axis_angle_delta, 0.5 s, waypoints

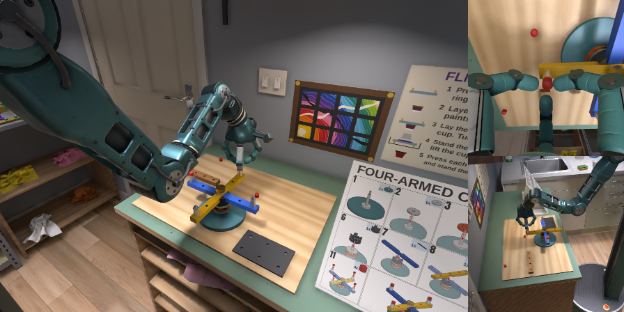R 524 163 129, 0 0 -100, -98 20 0, 22, tips 0 -19 137, 17 10 136, -17 10 137. Base. Camera 115 -361 547, 51 70 -50, 80 -59 -1

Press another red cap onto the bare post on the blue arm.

position: 3.4 -3.8 -4.0; rotation: 0.00 0.01 -1.00 10.5; gripper: 2.2; thumb: 0.0 0.0 -0.1; index: 0.0 0.0 0.0; middle: 0.0 0.0 0.0
base: 0.0 0.0 0.0
